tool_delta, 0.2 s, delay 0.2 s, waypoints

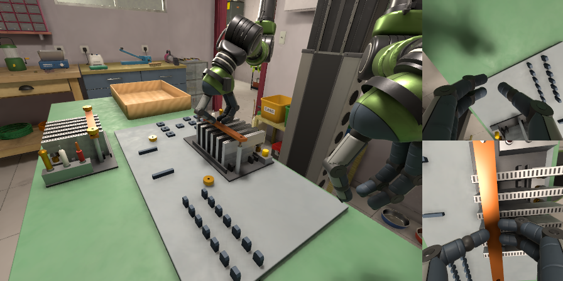R 21 222 516, 0 100 -1, 84 1 54, 12, tips 0 -13 127, 12 16 132, -12 16 132. L 204 183 201, 0 100 0, -100 0 2, 16, tips 0 17 146, 12 -17 147, -12 -16 147. Base. Camera 348, 1 47 88, 100 -2 0

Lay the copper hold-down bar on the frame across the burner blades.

R500500505489501500489t500513491i500488493m500489493 L500500500500500500499t500500500i500500500m500501500 B500500500
